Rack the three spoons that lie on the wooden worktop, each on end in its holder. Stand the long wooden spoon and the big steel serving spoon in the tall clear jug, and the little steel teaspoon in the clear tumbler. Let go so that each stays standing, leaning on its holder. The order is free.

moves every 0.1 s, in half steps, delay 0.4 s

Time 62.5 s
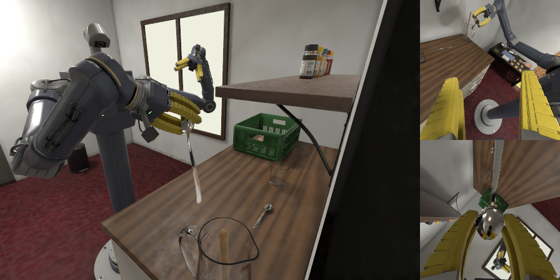C522 R479539383565551556425556535051e376563371 L464513525481545413410457497110e490568597

R522456421523530489500
R525460421523530489500
R526462423523530489500
R530466424523532489500
R533470427523532489500e529492519
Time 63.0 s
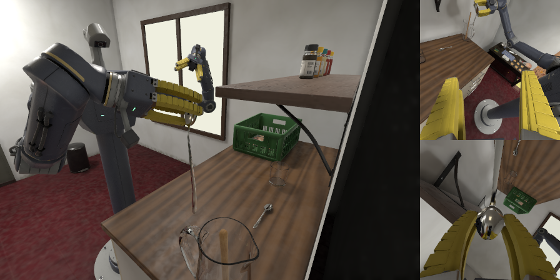C522 R484526360583532545445550567051e378561371 L465513525481545413410457497110e490568597

R538474433523530489500
R543478437522530488500
R542482446520528489500
R538488456519526491500
R532492470514520492500
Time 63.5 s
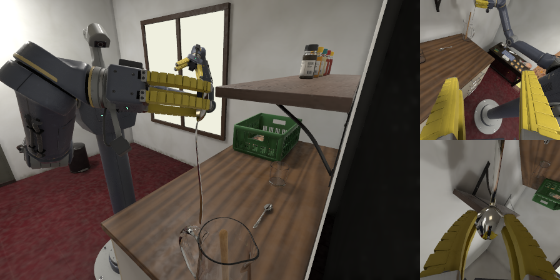C522 R491517341595516527469537588051e383557374 L464513524481545413410457497110e490568597

R523496481509514495500
R513498490
R503498497501502499500
R500498500
hold
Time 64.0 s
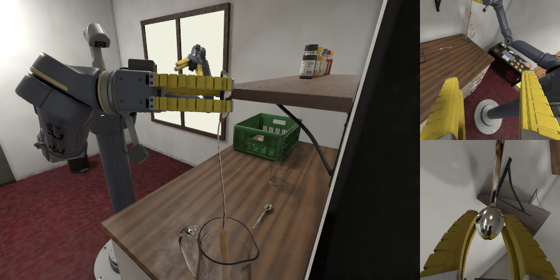C522 R500514329599505510489524597051e390554379 L465513525481545413410457497110e490568597

hold
hold
hold
hold
hold
hold
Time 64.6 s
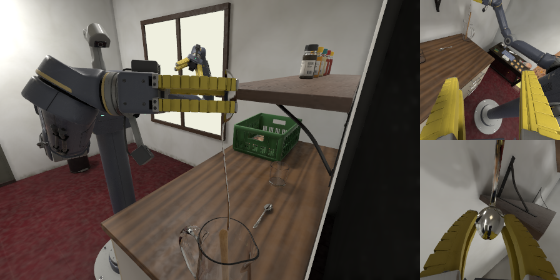C522 R501514328600504507493522597051e391553379 L465513525481545413410457497110e490568597

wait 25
R493512498500500503500
R487528495501500504500
R483550494503500506500
R482566495
R483576494501498501500
R486580494e487554510
R490580493
R494580494
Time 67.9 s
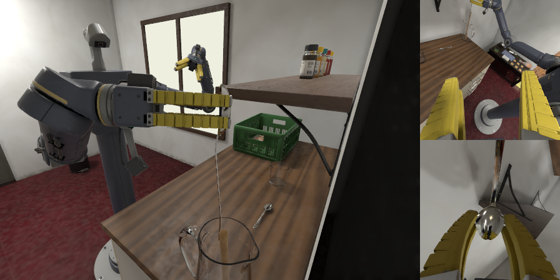C522 R499519327600506507492521597051e389557379 L465513525481545413410457497110e490568597

R497580491
R500582492
R503578492
R503572492
R504562490
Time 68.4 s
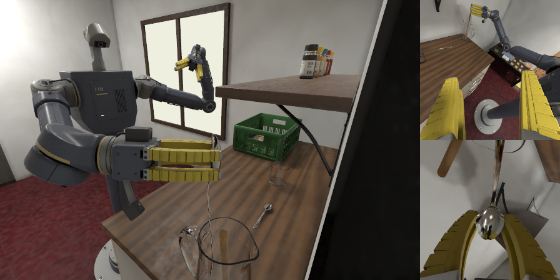C522 R496542326599507508491520598051e385571380 L464513525481545413410457497110e490568597

R506552489
R504538490
R504530490
R503524492
R503518494500500500520
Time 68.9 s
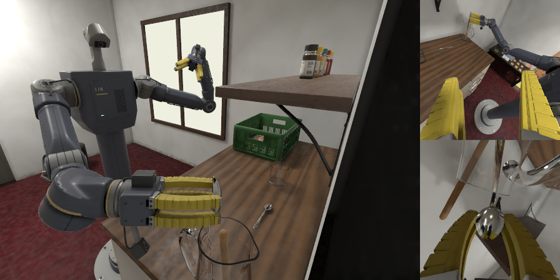C522 R497560323599507508491520597051e384577382 L465513524481545413410457497110e490568597

R500512497
hold
hold
hold
hold
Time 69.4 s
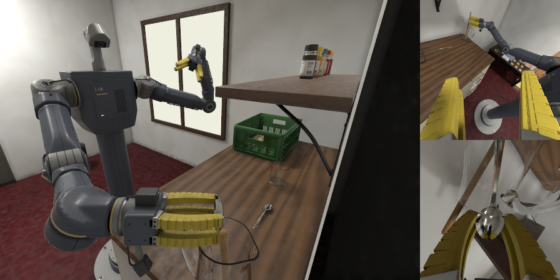C522 R498567321599507508491520597051e384576382 L465513525481545413410457497110e490568597

hold
hold
hold
hold
hold
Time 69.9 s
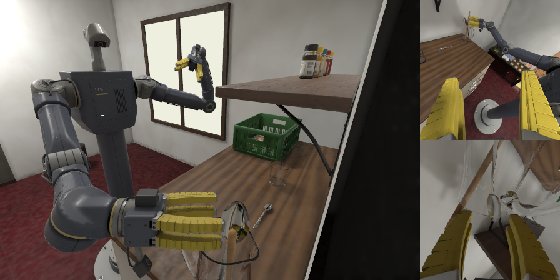C522 R498567321599507508491520597072e384576382 L465513525481545413410457497110e490568597

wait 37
R487494498500500500503 L507508490
R472486496e484522501 L515520478
R452480493503502503500 L526534461501500501500
R441474493506502506500 L537544449
R424462490511502512500 L547552436500500503500e491544476
R413454489517502517515 L550558428e492546469
R412454495519502520500 L554560424e492542469
R418462501519502520500 L554560424501498499500e494534470
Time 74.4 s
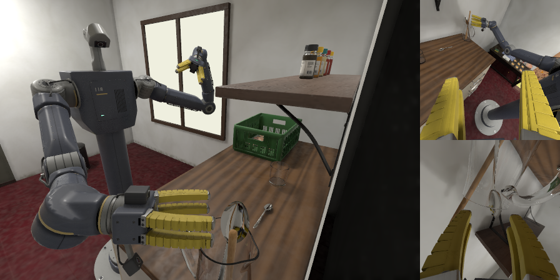C522 R492565321599508507492520598075e381580382 L467517520481545413410457497110e490572596

R435474501515500516500 L557558424e497530467
R455486499511500512500 L556558422501498499500e497528465
R479496498 L557558421501496499500e497524462
R493498501 L554558421e498522460
L554558421502496496500e500520456
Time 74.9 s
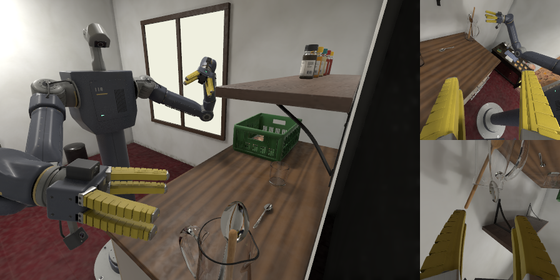C522 R471555319598521506493505600091e366584374 L480531502479546413410455498110e487583589

L556558422e501518455
L556556422502496496500e501516452
L556556422502496496500e501512449
L556556419503496494500e501512446
L556558419503494494460
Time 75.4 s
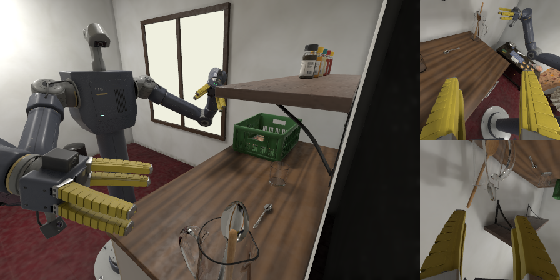C522 R465553319596526507493500600091e362583372 L493545484480547414410456496110e487589578

L554558421503494494460
L554558421502494493460
L554556418503494492500
L553556419503494492460e497504433
L554556421503494492460e495504431
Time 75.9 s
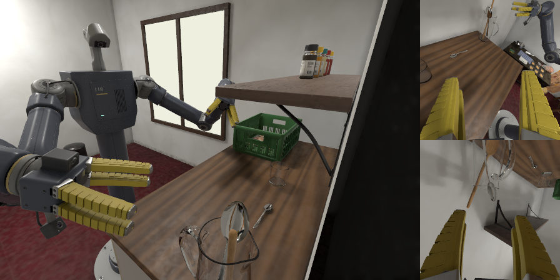C522 R465553319596526507493500600091e362583372 L509561461484549415409460493110e487592565

L553558419503492489460e493502432
L553558419503492489460e493498432
L552558421503492489460e490496429
L553558419505492487463
L550558416505490485500
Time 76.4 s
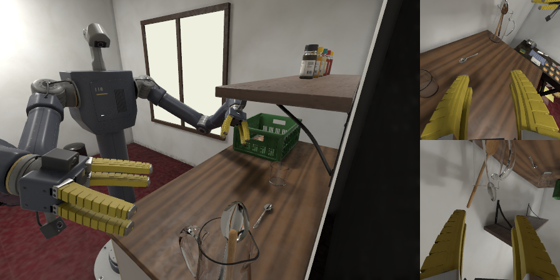C522 R465553319596526507493500600091e362583372 L522577440490552415407465489072e487593549

L549560418505490485500
L547562419506488483500
L547560419505488482500
L544560419505488479500
L540558426505488479500
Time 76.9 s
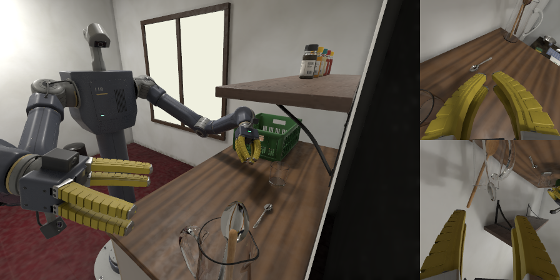C522 R465553319596526507493500600091e362583372 L535592419500556417405475483007e485591530

L531550434506488480500
L522538451505490485500
L516524468503492489500
L510514485502494493500
hold
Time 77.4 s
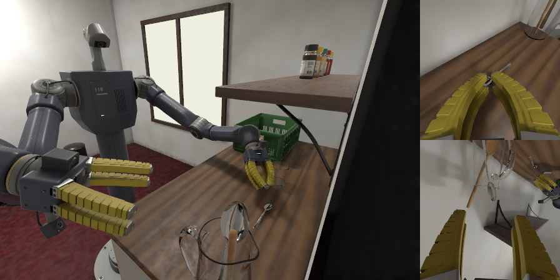C522 R465553319596526507493500600091e362583372 L546608398516558420404491475007e480585509

L501498499
hold
hold
hold
hold
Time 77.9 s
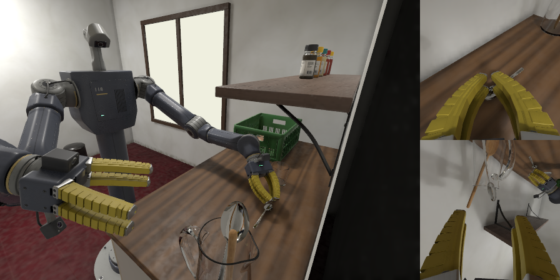C522 R465553319596526507493500600091e362583372 L550615391525559423405500469007e476581500

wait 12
L497512500
L497522500
L497528500
L497524500
L499522501
L500516500
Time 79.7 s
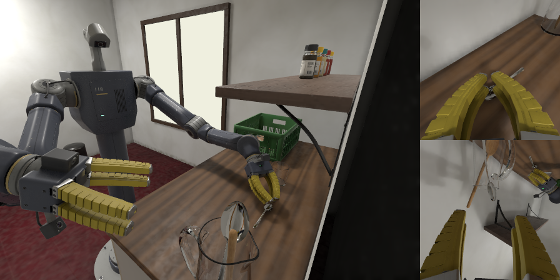C522 R465553319596526507493500600091e362583372 L550615391525559423405500469007e476581500

L501516501
R501500499 L500514503
L497514511
L494514522
L489514535
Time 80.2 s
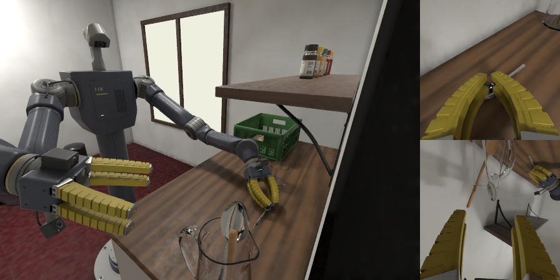C522 R465553319596526507493500600091e362583372 L549620391525558423405500469007e475582499

L488508542
L482506553
L479506562
L477506569
L477506572
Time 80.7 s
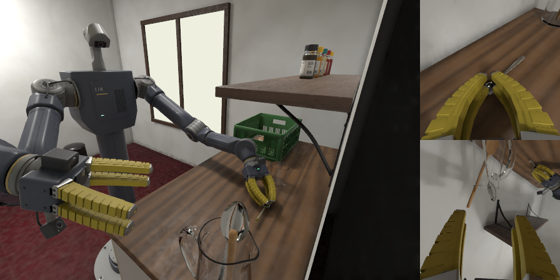C522 R465553319596526507493500600091e362583372 L548621396525558423405500469006e475588505

L475506576
L475506576
L476506570
L477506566
L480506557
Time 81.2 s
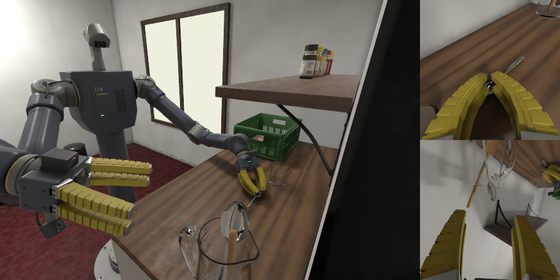C522 R465553319596526507493500600091e362583372 L542621412526558423405501469007e476600524

L485506548
L488506536
L489506529501500501500
L494506517
hold
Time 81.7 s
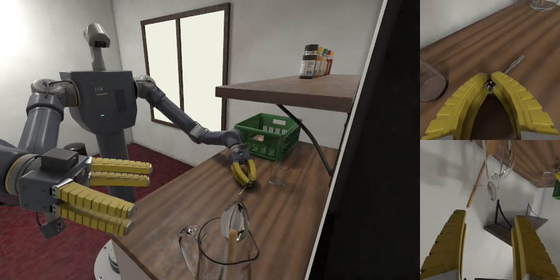C522 R465553319596526507493500600091e362583372 L537621429526558423405501469007e476607543

hold
hold
hold
hold
hold
hold
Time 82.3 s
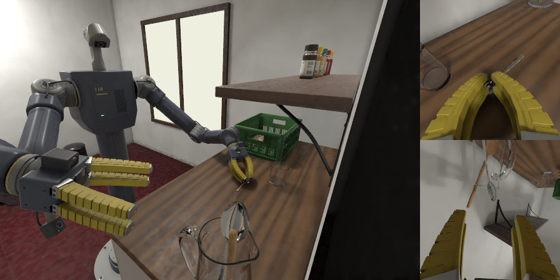C522 R465553319596526507493500600091e362583372 L535621434526559423405500469007e475608549

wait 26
L496496510500500500505
L492484518501500501513
L492470527504504502500
L491466525508508500500
L492470518517516498500
L493478507524522496500
L496486498528524498500
L493492493530526497500
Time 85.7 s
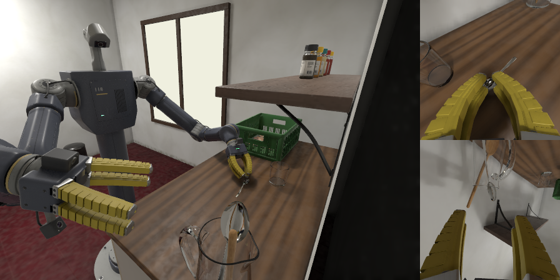C522 R465553319596526507493500600091e362583372 L534617438524560424405501470016e477607553

L493494490530526497500
L492496486530526497500
L492498480527526496500
L492502480527526496500e520448443
L491504479528526498500e514450437
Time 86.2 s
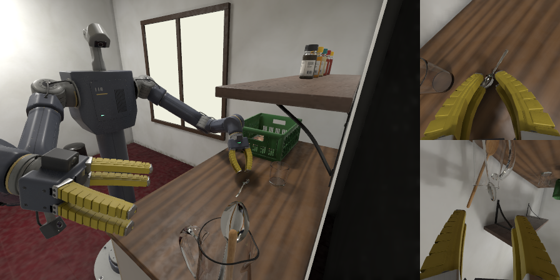C522 R465553319596526507493500600091e362583372 L532613438513575436401509491022e487593552

L491506476530524497500
L492506474528524495500
L491508476528526495500
L491510476527526496500
L491512473527526496500
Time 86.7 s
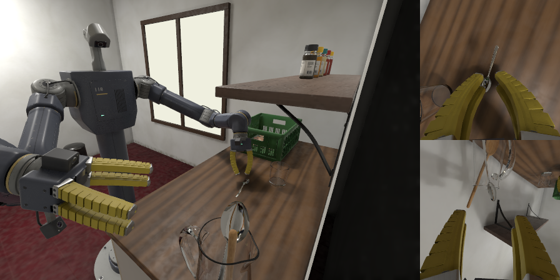C522 R465553319596526507493500600091e362583372 L530613433502589454402511516022e493579539

L492512474528526495500
L492512474528526495500
L492510477526522495500
L493510479521520496500
L496508484516516496500
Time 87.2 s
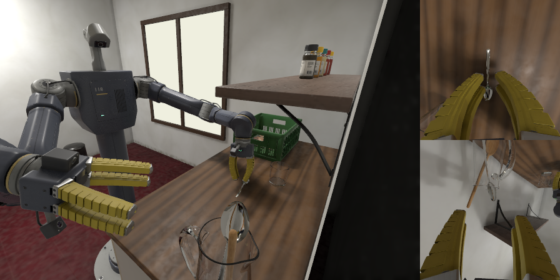C522 R465553319596526507493500600091e362583372 L527616426497597478409507541022e493565520

L496506490511510497500
L497502494
hold
hold
hold
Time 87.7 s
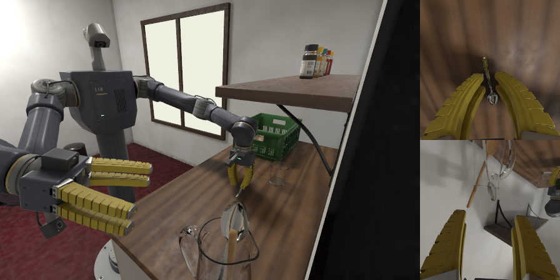C522 R465553319596526507493500600091e362583372 L526618421498600497418500558022e486556500

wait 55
L501504499500496500500
L503510497500492500500
L504516499500488500500
L504520499500486500500
L504524502
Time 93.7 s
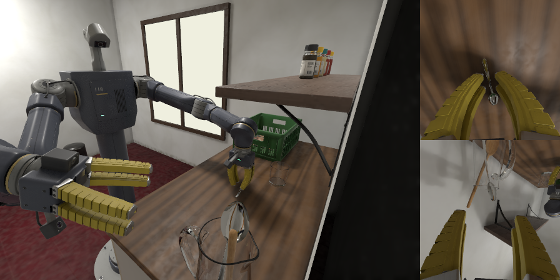C522 R465553319596526507493500600091e362583372 L525619421499600498419500558022e485555498

L504526502500496500500
L504522504
L503518503
hold
hold
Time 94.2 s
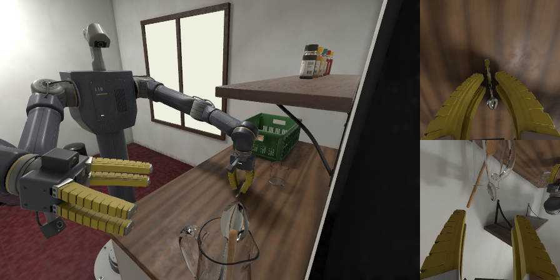C522 R465553319596526507493500600091e362583372 L526623421499600498414500551022e483557496

L500506500500500500490
L501506501500500500490
L500506500500500500490
hold
L499504501500500500484
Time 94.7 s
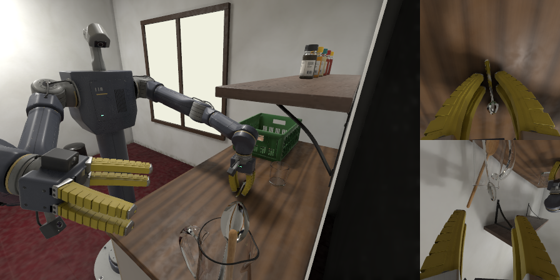C522 R465553319596526507493500600091e362583372 L527626421499600498413500550022e482558495

hold
hold
hold
hold
hold
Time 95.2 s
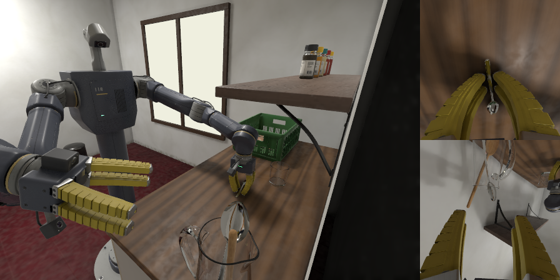C522 R465553319596526507493500600091e362583372 L527626421499600499413500550015e482559495

hold
hold
hold
hold
hold
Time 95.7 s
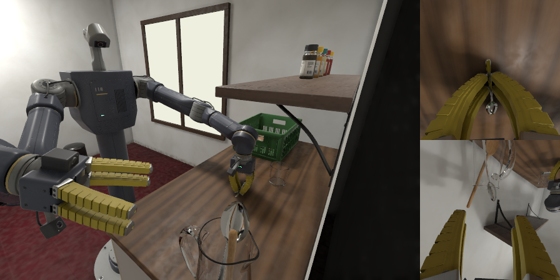C522 R465553319596526507493500600091e362583372 L527626421499600498413500550004e483559495

hold
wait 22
L500500500
L501488499
L501472499
L501454499496496498500
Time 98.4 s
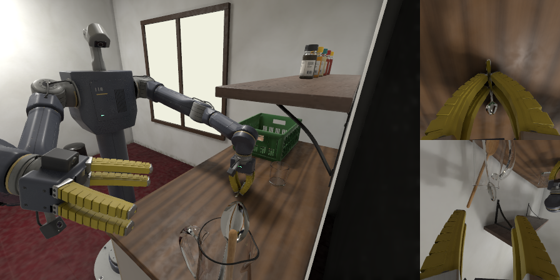C522 R465553319596526507493500600091e362583372 L527626421499600498413500550004e483559495

L504442499492492500500
L511432497483486500500
L516428496476480501500
L523428498472476502500
L530432499469476502500
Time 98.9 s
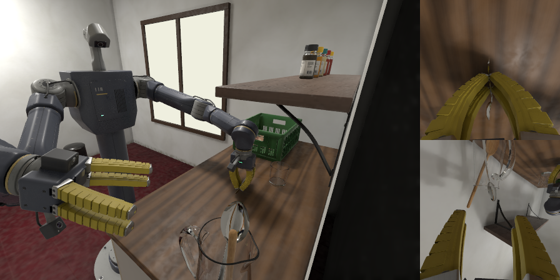C522 R465553319596526507493500600091e362583372 L527620421500600497412502548001e484556497

L537438501470476501500
L542444504470476501500
L545448504470476501500
L549454505469476499500
L552458508469476499500
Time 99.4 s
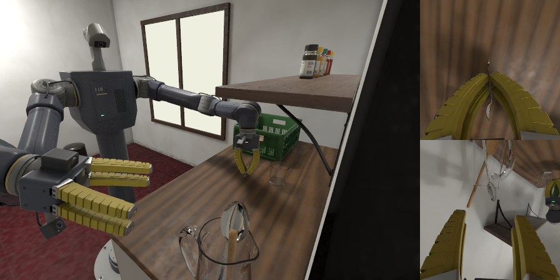C522 R465553319596526507493500600091e362583372 L533602420502597475405510530001e492553511

L554464510470476501500
L556468510470476501500
L556470510470476498500
L559474513470476498500
L559478513469476499500
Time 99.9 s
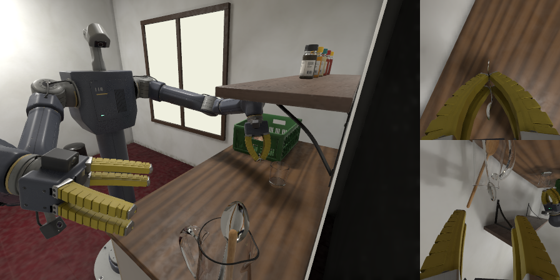C522 R465553319596526507493500600091e362583372 L545589422510587451401514505001e496556522

L556482510469476499500
L555484511469474499500
L553486513469474499500
L552490511470476501500
L545494510473480501500
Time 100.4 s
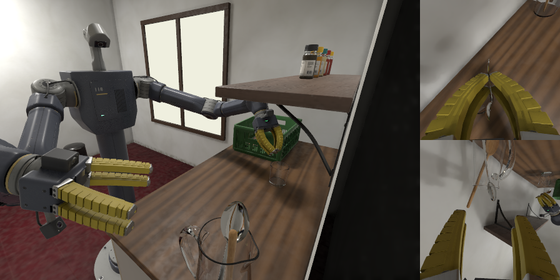C522 R465553319596526507493500600091e362583372 L560582425522571433403512481001e497563530

L537494507477482499500
L525498506482484498500
L517498503487488498500
hold
hold
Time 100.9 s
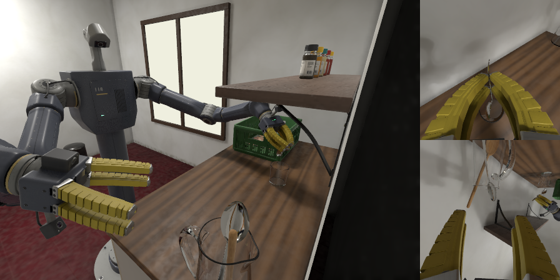C522 R465553319596526507493500600091e362583372 L573579428536553423409503459001e495571533

L499500499500500500500
hold
L500500500
hold
hold
hold
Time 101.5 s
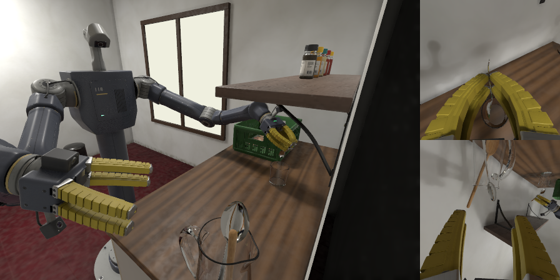C522 R465553319596526507493500600091e362583372 L576579428542547422412500453001e493575533

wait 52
L499504499496500501500
L496510498491500505500
L494524497487498507500
L493536498483498508500
L494552500486498505500e476548498
L498562504e477542497
L501560504
L503550506
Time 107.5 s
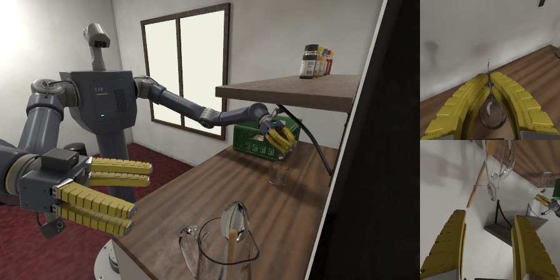C522 R465553319596526507493500600091e362583372 L576580428541545420412496453001e492578533

L501538507
L498532507
L498526507
L498518507500500500510
L498508504500500500508
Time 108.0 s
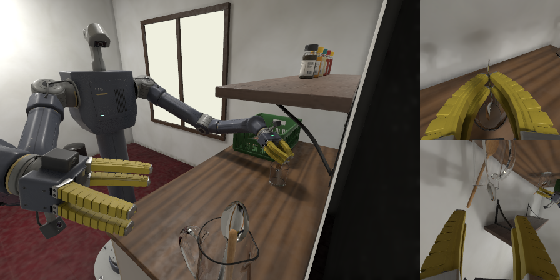C522 R465553319596526507493500600091e362583372 L575595429540540418413490452001e488587533

hold
hold
hold
hold
hold
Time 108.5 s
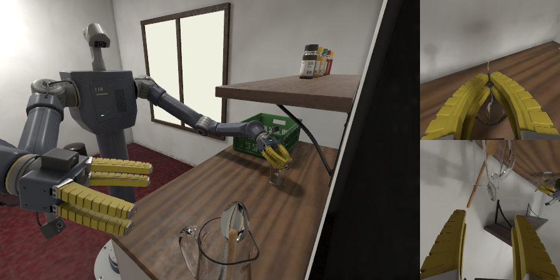C522 R465553319596526507493500600091e362583372 L575601430540540418413490452005e486590535

hold
hold
hold
hold
hold
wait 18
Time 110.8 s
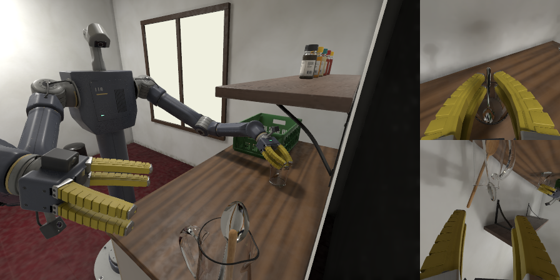C522 R465553319596526507493500600091e362583372 L575601430540540418413490452016e486590535

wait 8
L498488504500500500504
L496472507
L490454512503500500500
L483444514503498500540
L466432516507492499540
L447426514511490500540e511492531
L430426511514488500540e511488526
L422432508514488500540e519474529
L423440507514488500538e529452536
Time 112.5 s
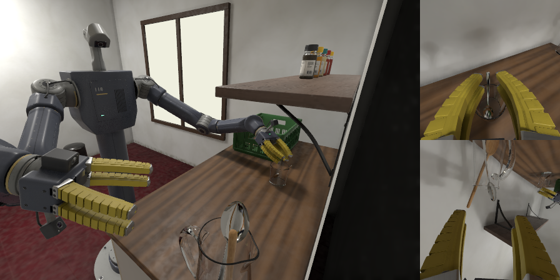C522 R465553319596526507493500600091e362583372 L573592433541541419413491451032e488589539

L433448505511490500500e533438535
L449462504508494500500e529440528
L466474502507496502500e524450519
L483486502e514468509
L494496500
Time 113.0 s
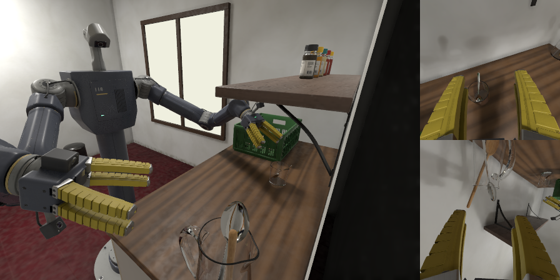C522 R465553319596526507493500600091e362583372 L556575436550549429419497441099e492583547

hold
hold
hold
hold
hold
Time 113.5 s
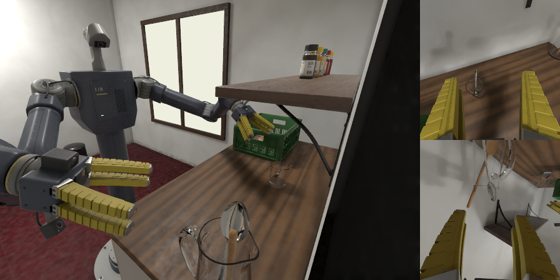C522 R465553319596526507493500600091e362583372 L548569436553553433421500438110e497573552

hold
hold
hold
hold
hold
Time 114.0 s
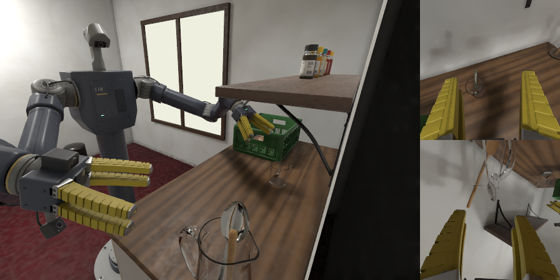C522 R465553319596526507493500600091e362583372 L548569436552553433421500438110e497573552

hold
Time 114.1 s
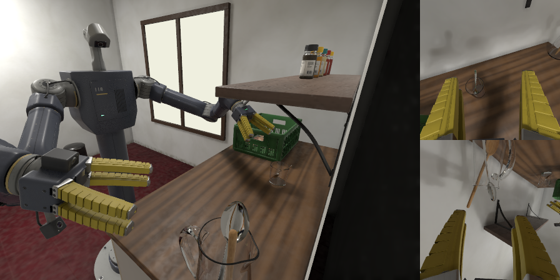C522 R465553319596526507493500600091e362583372 L548569436552553433421500438110e497573552

hold
hold
hold
hold
hold
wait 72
done
